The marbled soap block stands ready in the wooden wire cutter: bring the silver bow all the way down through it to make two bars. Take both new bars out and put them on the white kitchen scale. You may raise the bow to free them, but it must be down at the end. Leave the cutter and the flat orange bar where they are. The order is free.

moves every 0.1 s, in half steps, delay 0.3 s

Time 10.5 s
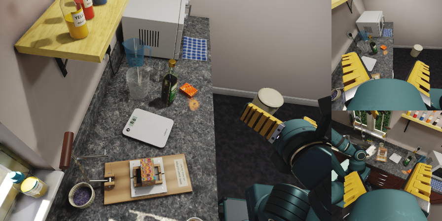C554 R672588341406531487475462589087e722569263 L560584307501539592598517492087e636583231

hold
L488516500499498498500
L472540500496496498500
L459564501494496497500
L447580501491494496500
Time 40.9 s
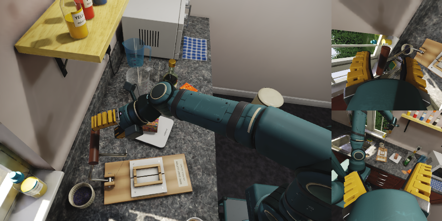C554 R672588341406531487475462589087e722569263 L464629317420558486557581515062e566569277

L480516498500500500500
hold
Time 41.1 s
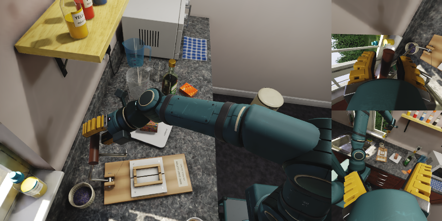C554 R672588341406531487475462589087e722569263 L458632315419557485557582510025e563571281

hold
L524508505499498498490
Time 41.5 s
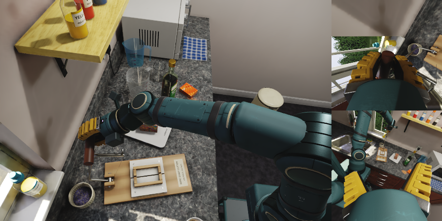C554 R672588341406531487475462589087e722569263 L455632315419557485556583509024e561571282

L588516516496494498500
L592524519496492498500
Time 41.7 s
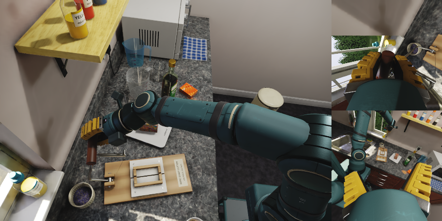C554 R672588341406531487475462589087e722569263 L461632316419556484556583509023e564570279

L590530520496492498509
L587538519495494496500
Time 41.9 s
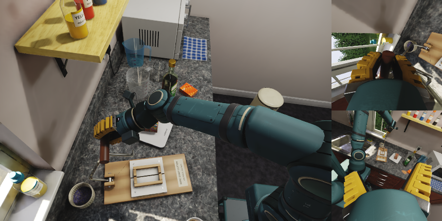C554 R672588341406531487475462589087e722569263 L468633317419557483556582509024e565569278

L584546518497494495500
L577552518498494497500
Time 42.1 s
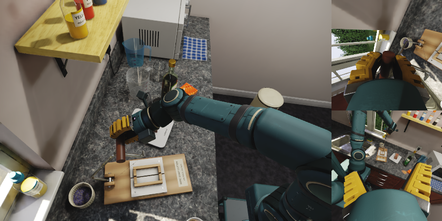C554 R672588341406531487475462589087e722569263 L478635319420556479555583509024e567569275

L574556515496492498500
L573558513496492498500
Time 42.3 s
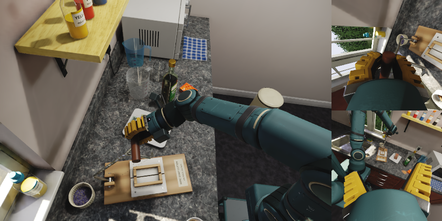C554 R672588341406531487475462589087e722569263 L490640321421556476556582509029e569568273

L570562513497494499500
L567568512497496499500
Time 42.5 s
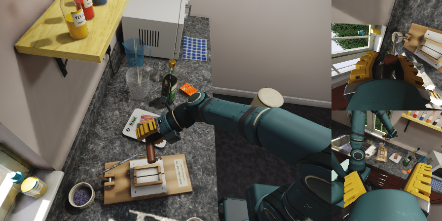C554 R672588341406531487475462589087e722569263 L497647323422556473556582509032e568568276

L562572511
L559574510
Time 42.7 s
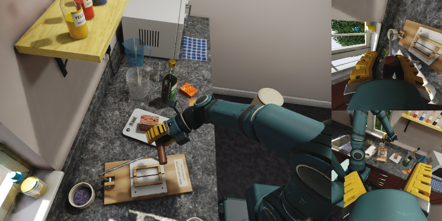C554 R672588341406531487475462589087e722569263 L505653324423556471556582509032e566569280

L554576510
L552580509
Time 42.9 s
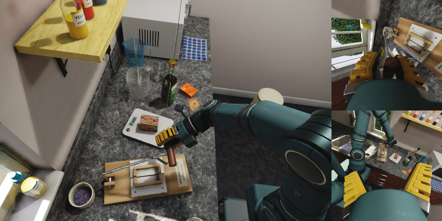C554 R672588341406531487475462589087e722569263 L512661325423556470556582509032e564570286

L546580508
L539576507e476540574
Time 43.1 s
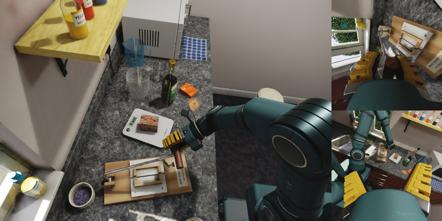C554 R672588341406531487475462589087e722569263 L518670326423556470556582509032e562573293

L531568505
L523554503
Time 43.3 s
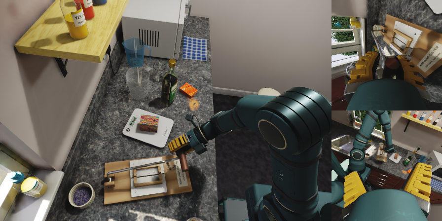C554 R672588341406531487475462589087e722569263 L523679327423556470556582509032e560576303

L515538503
L507522500
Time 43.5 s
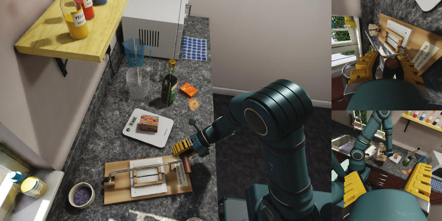C554 R672588341406531487475462589087e722569263 L527687327423556469556582509032e557581310

hold
hold
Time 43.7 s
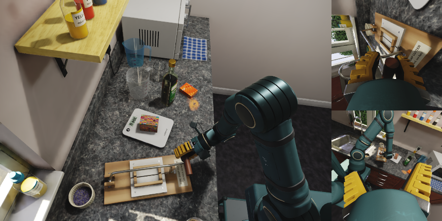C554 R672588341406531487475462589087e722569263 L529691328423556469556582509032e556584315

hold
L517486518502500499513
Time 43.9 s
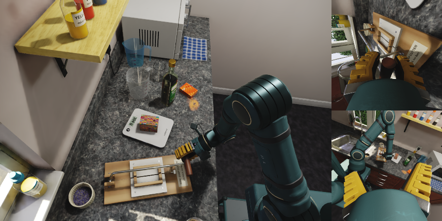C554 R672588341406531487475462589087e722569263 L529692328423556469556582509032e556585316

L533470537502500499534
L540454546
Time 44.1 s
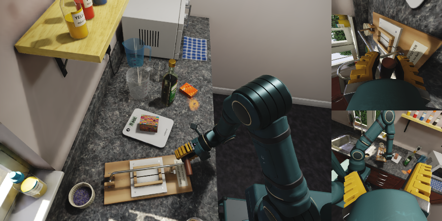C554 R672588341406531487475462589087e722569263 L529692328423556470556582509032e556585316

L540440549498500501540
L525426543498500501520
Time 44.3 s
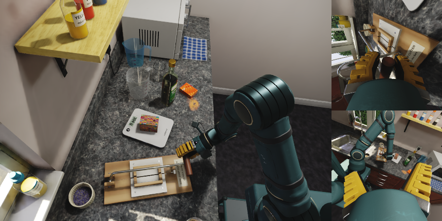C554 R672588341406531487475462589087e722569263 L532689332423557470556582510037e558583315

L513422534500500500509
L507432524
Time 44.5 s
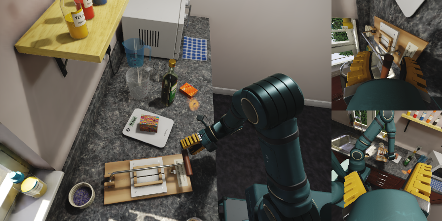C554 R672588341406531487475462589087e722569263 L537682337423556470556582509078e561581313

L503452517
L502476511
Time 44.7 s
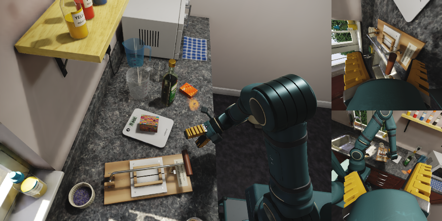C554 R672588341406531487475462589087e722569263 L538673341423556470557582509087e563577308

L499494503
hold
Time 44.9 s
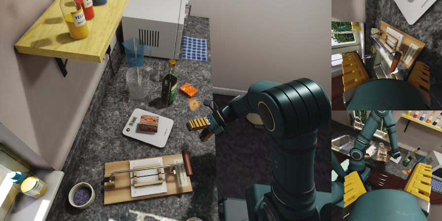C554 R672588341406531487475462589087e722569263 L539668343423557470557582510087e564575305

hold
L500500500
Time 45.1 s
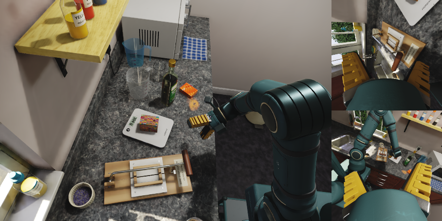C554 R672588341406531487475462589087e722569263 L539667343423557470557582509087e564575304

hold
hold
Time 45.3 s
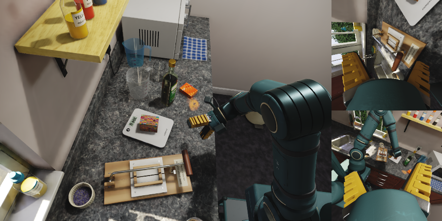C554 R672588341406531487475462589087e722569263 L539667343423556470556582509087e564575304

hold
hold
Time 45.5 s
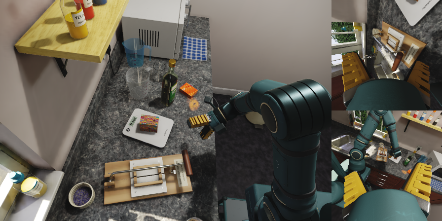C554 R672588341406531487475462589087e722569263 L539667343423556470556582509087e564575304

hold
hold
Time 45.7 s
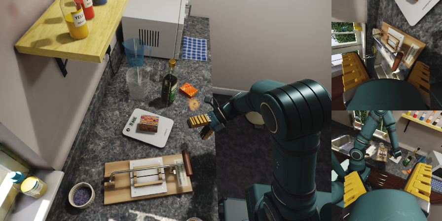C554 R672588341406531487475462589087e722569263 L539667343423556470556582509087e564575304

hold
hold
